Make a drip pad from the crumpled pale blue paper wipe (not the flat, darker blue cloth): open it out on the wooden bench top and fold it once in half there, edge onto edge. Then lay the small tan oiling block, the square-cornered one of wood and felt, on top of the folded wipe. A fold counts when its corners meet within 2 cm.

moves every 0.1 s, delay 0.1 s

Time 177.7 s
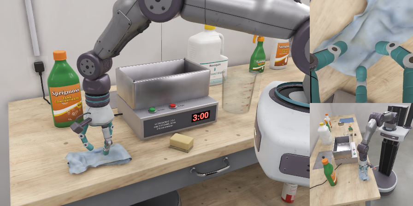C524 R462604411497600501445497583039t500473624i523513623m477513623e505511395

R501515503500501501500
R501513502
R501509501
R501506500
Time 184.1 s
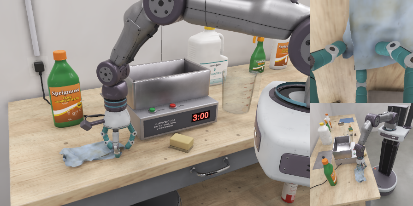C524 R473611420499600500500500600051t500466623i527516623m473516622e508511402

R500479496t500491500
R497478497
R494480496
R493484495
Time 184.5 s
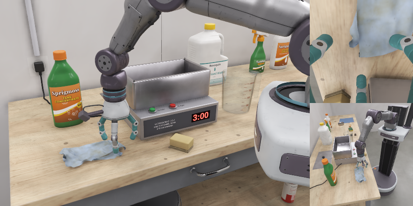C524 R472602418499600500500500600077t500454623i539522623m461523623e509504400

R496491497
hold
hold
hold
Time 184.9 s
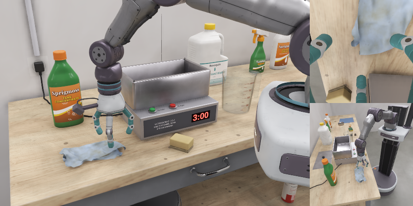C524 R470599417499600500500500600078t500454623i539523623m460523623e509503399

R506502500500511500500t500513500i490494500m510494500
R511505499500522499500
R513506500500524499500t500512500i490494500m510494500
R512505500500521500500t500512500i489494500m510494500
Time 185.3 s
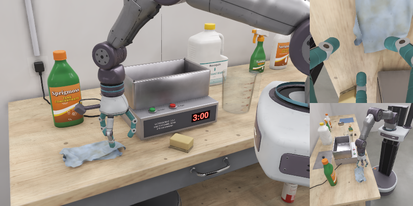C524 R473600416500600500521500598059t500465623i532518623m468518623e509503399

R510504500500517500500t500503499i496498499m504498499
R509503500500515500500t500513496i483490494m517490494
R507502500500512499500t500503500i496498500m504497500
R505502500500509500500t500502501m502499501
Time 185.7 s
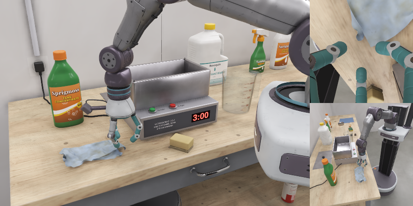C524 R476602416500600500545500589033t500476621i520511621m480512621e510502400

R505501500500506500500t500506499i492496498m508496498
R504500500500504500500t500499501i501500501m499500501
R502500501i502501501m498501501
hold
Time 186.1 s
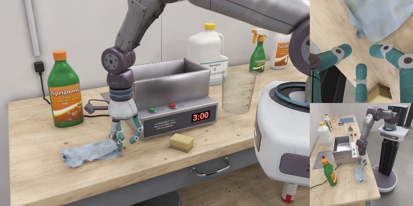C524 R478603416501600500552500585028t500478622i517510622m483510622e510502400

hold
hold
R501506501499496498500
R501513502498493497500t500499500i502501500m498501500
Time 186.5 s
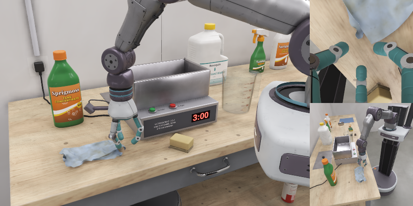C524 R478603416501600500552500586035t500475623i521512623m479512623e510502400

R501516502499495498500
R501515501t500497500i503502500m497502500
R501512501500499500500m498501500
R501508500t500497500i503502500m498501500
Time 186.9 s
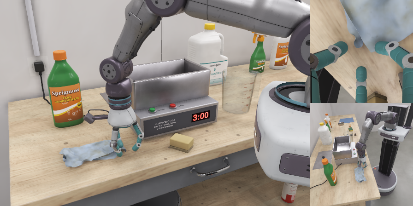C524 R477610417504600498546500589041t500473623i523513623m476514623e508510401

R502505500m498501500
R501503501t500504500i497498500m503498500
R500501503t500508498i490494497m509495497
R499500504t500505500i496498500m504498500
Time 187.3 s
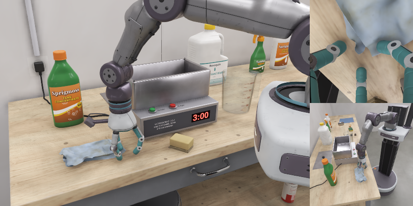C524 R477612417504600498546500589040t500474623i523514623m477513623e508511402

R498500505t500505500i496498500m503498500
R498500505i498499501m502499501
R499500504t500504500i497498500
R500499502t500493500i507504500m495503500
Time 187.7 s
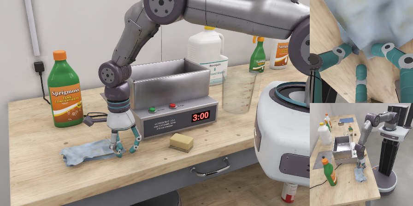C524 R476612419504600498546500589027t500480623i517510623m482510623e508513403

R501496500t500480500i521512500m483510500
R501493499t500475500i527516499m479512500
R502487497i518510500
R503481496i508504500
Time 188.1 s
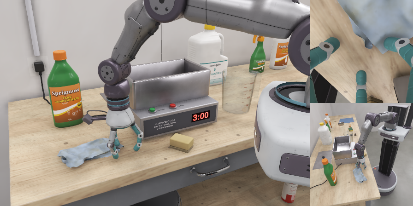C524 R476609418504600498546500589072t500457623i539523623m464521623e508510402

R501478495500495501500
R499479495500489501500
R497481494500486501500
R495485493500485502500i499500500
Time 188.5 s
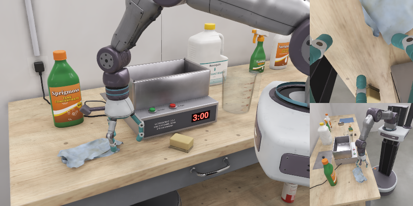C524 R475601416502600499534500594078t500455623i540523623m461523623e510502399

R495490493500485502500
R496494495500487501500
R499498497500492501500
hold
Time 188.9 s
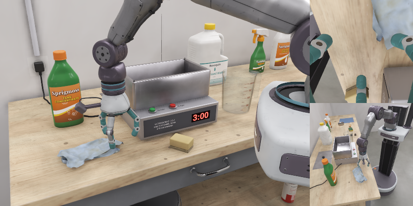C524 R473598413501600500516500599078t500455623i540523623m461523623e510500397

hold
R501499501
hold
R502500501500502500500t500506500i495497500m506497500
R505505506500513500500t500512500i490494500m510494500
R507509512500525500500i490494500
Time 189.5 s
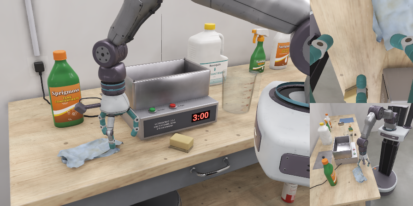C524 R473598413501600500519500598072t500457623i538522623m463521623e510500397

R508511515500530500500t500508499i490494499m510494499
R508512515500530500500t500503500i497498500m503498500
R508512514500530500500t500509498i489494497m511494497
R507511513501528501500t500500501i500500501m499501501
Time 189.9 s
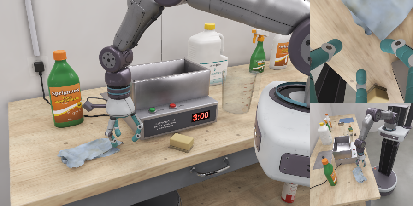C524 R477604420501600500564500577049t500469623i527516623m474515622e510505402

R505506508501518501500i502501501
R503502503500506500500t500496501
hold
hold
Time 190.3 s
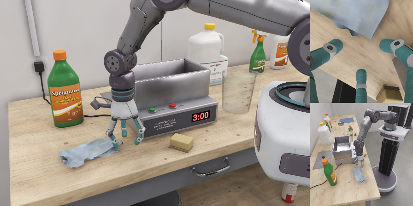C524 R478606422501600500575500566052t500467623i529516624m472516623e511506404

hold
R501499500
hold
R501499499
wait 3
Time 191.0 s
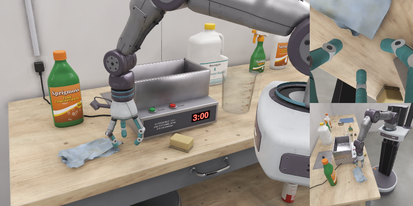C524 R478606422500600500575500566053t500467623i529517624m472516623e511506404

R501507502
R502514502
R502514502
R501510501t500505500i496498500m504498500
R500505500t500508498i490494497m510494497
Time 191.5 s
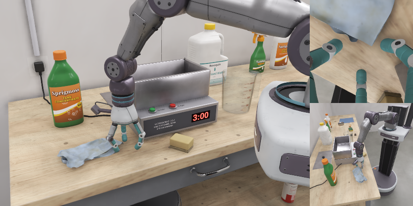C524 R478610423501600500575500566053t500467623i529517624m472516623e510510405

R499501501t500504500i496497500m504498500
R499499501t500504500i496498500m504498500
R499499501t500509501i496498501m504498501
R498500501t500507500i496498500m504498500
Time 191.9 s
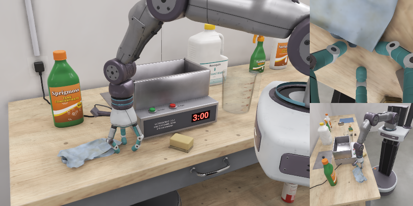C524 R477612423500600500575500566039t500474623i523513623m478513623e509511405

R498500501t500509500i491495500m508495500
R498499501t500506498i492495497m508495497
R499499501t500517491i478487487m522487487
R500499501t500527483i469482474m531482474
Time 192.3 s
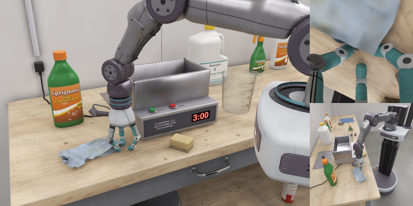C524 R476612423501600500575500566022t500483623i516509623m484509623e509512405

Rt500524483i472484474m528484474
R501498501t500511493i484491487m515491488
R502496500t500495502i501501501m499501502
R502492500t500480506i517510507m482510507
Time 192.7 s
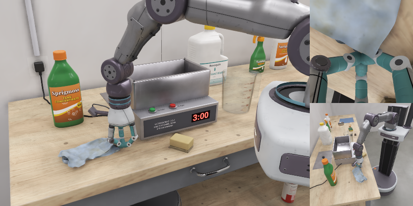C524 R475611423501600500575500566000t500495617i504502616m496502616e509512405

R502488500t500484506i515509507m485509507
R503484500t500480504i519511505m480511505
R503482500i512507502
R502488500
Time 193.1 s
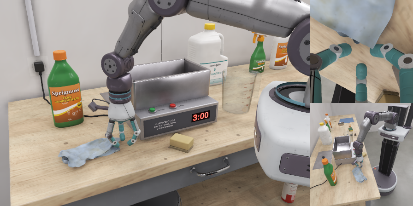C524 R476607423500600500575500566031t500477623i519511623m481511622e510508404

hold
hold
hold
R512495492500483500500
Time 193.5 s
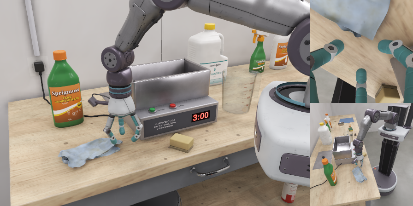C524 R476604423500600500575500566048t500469623i526515623m473515623e511506404

R523490484500466500500
R528489481500459500500
R528490483499458500500t500494500i505503500m495503500
R529491489499459500500t500485500i513508500m487507500
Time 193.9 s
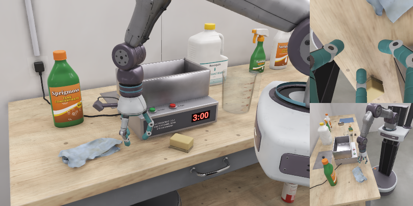C524 R486600415500600500528500596050t500468623i527516623m473516623e514495401

R532493496499459500500
R535495504499458500500
R537497510499458500500
R539498515499459500500
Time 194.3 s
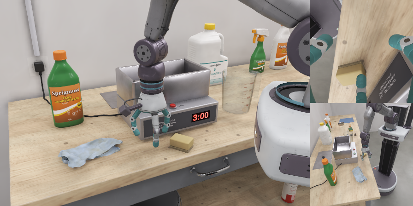C524 R499598415500600500474500597076t500455623i538522623m462522623e518489402

R540499519499459500500
R541499520499458500500
R538499518499461500500
R523500510500476500500
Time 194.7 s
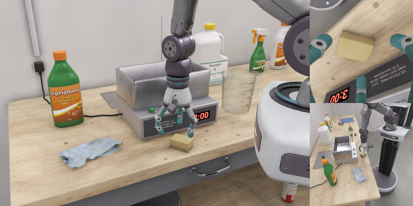C524 R516597423500600500423500564077t500454623i539523623m461523623e527486410

R508500503500491500500
hold
hold
hold
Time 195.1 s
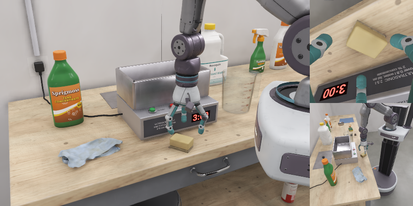C524 R520597425500600500415500552077t500454623i539523623m461523623e531486414

hold
R500500501
R500501501
hold
hold
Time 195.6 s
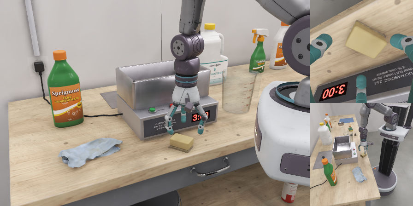C524 R520598425500600500415500552077t500454623i539523623m461523623e531486414

hold
R501514499t500503500i497498500m504498500
R502527498t500507500i492495500m509495500
R502529498t500502500i497498500m503498500
R501524499t500499500i502501500m498501500
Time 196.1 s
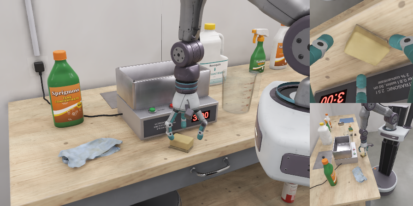C524 R520605424500600500415500552068t500458623i535520623m465520623e527494417

R501513500
R501504500
hold
Rt500506500i495497500m505497500
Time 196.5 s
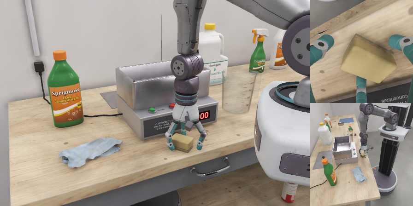C524 R520610424500600500415500552074t500456623i538522623m462522623e526497418

Rt500512500i490494500m510494500
Rt500512500i490494500m510494500
Rt500512500i490494500m510494500
Rt500503499i496498499m504498499
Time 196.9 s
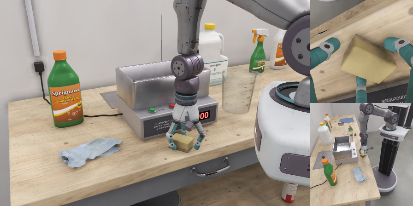C524 R520610424500600500415500552053t500467623i530517623m471517623e526497418

Rt500508498i490494498m510494498
Rt500513496i484491494m516491494
Rt500515495i482489493m518490493
Rt500511496m517490493
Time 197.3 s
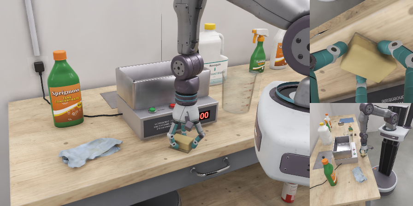C524 R520610424500600500415500552041t500475622i525514623m476514623e526497418

Rt500508497i485491494m515491494
Rt500507498i486492495m514492495
Rt500506499i487493496m512493496
Rt500505498i488494496m512494496
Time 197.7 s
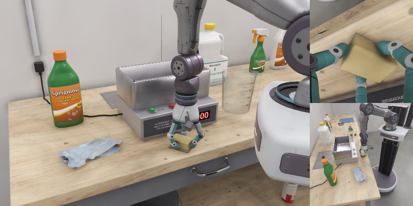C524 R520610424500600500415500552040t500476622i524514623m476514622e526497418

Rt500505498i489494496m511494496
Ri489495497m510495497
R500497500500499500500t500504499i490495497m510495497
R497482499500498500500t500505499i489495497m511495497
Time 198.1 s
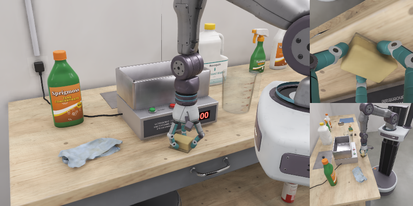C524 R520610424500600500415500552040t500476622i524514623m476514622e526497418

R491469497500495500500i488495496m511495496
R476474491500487500500i489495496m511495496
R462487486500480500500t500501499i490496497m510496497
R454495483500476500500t500498500i492497498m508497498
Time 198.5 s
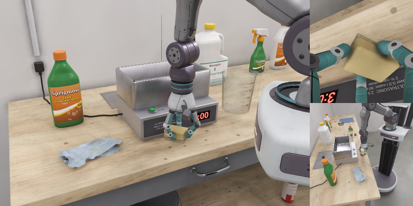C524 R515601422500600500410500543038t500479621i524514623m476514622e526489412

R451498484500475500500i495497499m505497499
R451499487500474501500t500495502i499499500m501499500
R451499491500474501500m501499501
R451499498501475502500i497498500m502499500
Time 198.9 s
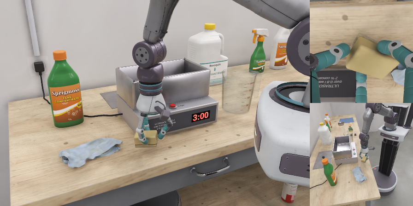C524 R494600416500600500400500507041t500476622i525514623m475514623e517492402

R450500505501475503500m503498500
R451500511502476503500
R452501515502477503500i496498499m504498499
R454503517502478503500m504497499
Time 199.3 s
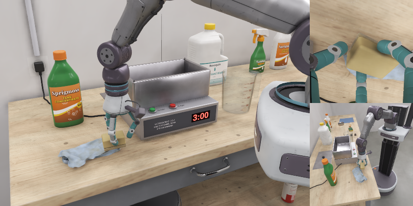C524 R472599417498600501405499470043t500474623i525515624m475515624e510502399

R459507516502481503500i495497499m505497499
R475516510502488503500
R491523505501495502500
R499520503m506497498
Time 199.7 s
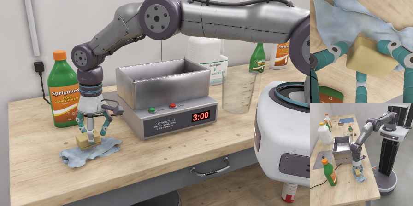C524 R454605423495600503417497445042t500474623i525514624m475514624e505525400

R501513502i494497498
Rm506496498
R502503500
Ri494497498m507496498
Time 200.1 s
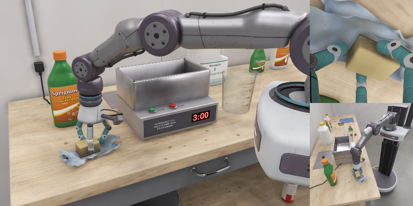C524 R454609423494600503417497445042t500474623i524514623m475515623e505528400

hold
R502501501t500493500i500500499m502499498
Rt500487500i506504500m496502499
Rt500489500i508505500m495503499
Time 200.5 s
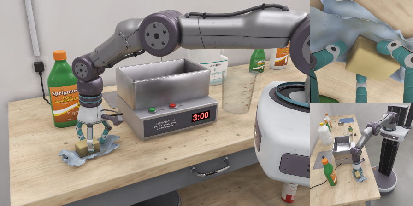C524 R454609423494600503417497445045t500470623i525514623m474515623e505528400

Ri508505500m494504500
Rm495503500
Rm496502501
R502496500
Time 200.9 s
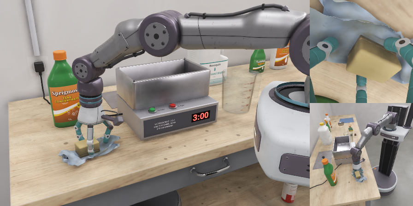C524 R454610423494600503417497445062t500462623i533519623m468518622e505528400

R502480500
R503464499t500494500i505503500m495503500
R515461494499500499500
R528467487499500497500m495503500
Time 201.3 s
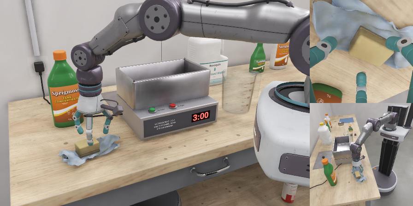C524 R456598422494600503417497445071t500458623i536521623m464521623e506514399

R539474481498500496500t500491500i508505500m491505500
R541480479498500495500
R528489487
R511497496
